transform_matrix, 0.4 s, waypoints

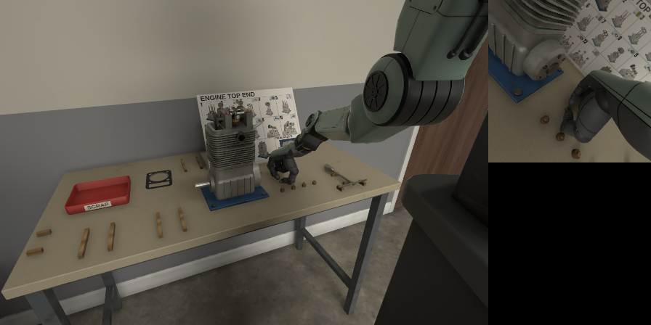R 555 152 764, 0 -1 -100, 76 65 0, 7, tips 23 37 129, 24 73 131, 8 53 81, -14 50 71. Base. Camera -214 221 1218, 89 7 -45, 8 -100 -1
matrix: -0.653 0.757 0.000 0.555 0.757 0.653 -0.005 0.152 -0.004 -0.004 -1.000 0.764; gripper: 0.007; thumb: 0.023 0.037 0.129; index: 0.024 0.073 0.131; middle: 0.008 0.053 0.081; ring: -0.014 0.050 0.071
base: 0.000 0.000 0.000

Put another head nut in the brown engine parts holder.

matrix: -0.653 0.757 0.000 0.554 0.757 0.653 -0.005 0.153 -0.004 -0.004 -1.000 0.769; gripper: 0.012; thumb: 0.023 0.034 0.129; index: 0.023 0.079 0.131; middle: 0.008 0.052 0.089; ring: -0.014 0.048 0.079
